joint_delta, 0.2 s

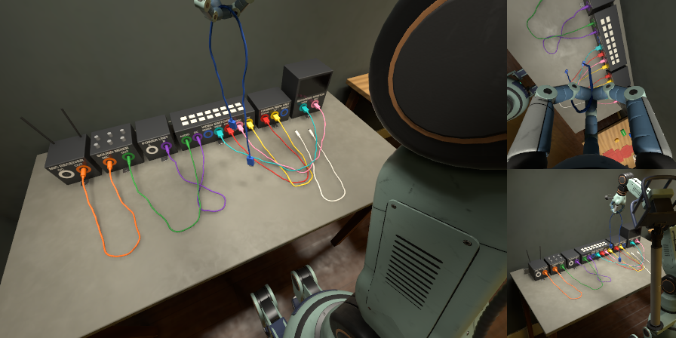R joints -8 5 52 -1 95 58, 473 56 468, 29 4 -96, 61 -78 15, 0, tips 0 -8 133, 6 5 134, -5 2 133. Torso joints 166. Base. Camera 48 180 589, 56 -25 -79, -41 -91 0

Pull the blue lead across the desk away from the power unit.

R560513499509518489500t500506496i490493492m508496494 B500500500
